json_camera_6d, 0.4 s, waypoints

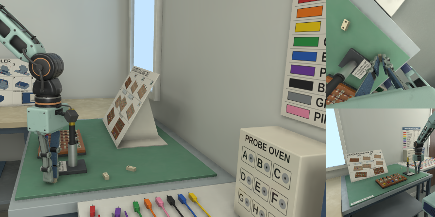R -296 170 829, -4 98 20, -26 18 -95, 11. Base. Camera 374, 3 -98 -20
{"arm": {"position": [-0.296, 0.170, 0.829], "rotation": [0.965, 0.086, -0.248, -0.260, 0.184, -0.948], "gripper": 0.011}, "base": [0.000, 0.000, 0.000]}

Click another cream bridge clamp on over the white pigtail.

{"arm": {"position": [-0.307, 0.124, 0.839], "rotation": [0.935, 0.082, -0.346, -0.356, 0.204, -0.912], "gripper": 0.000}, "base": [0.000, 0.000, 0.000]}
